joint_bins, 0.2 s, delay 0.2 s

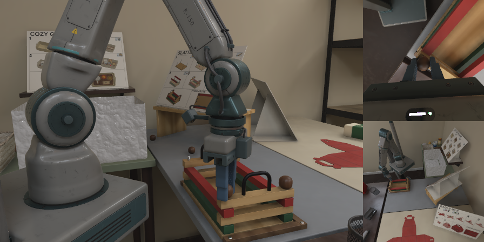R joints 27 19 -43 138 25 31 2, 193 -300 99, 0 0 -100, 100 -4 0, 27. Torso joints 604. Base. Camera -310 -479 350, 86 47 -20, 48 -88 -2

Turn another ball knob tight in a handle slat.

110 136 107 129 146 132 198 0 128 128 128 128
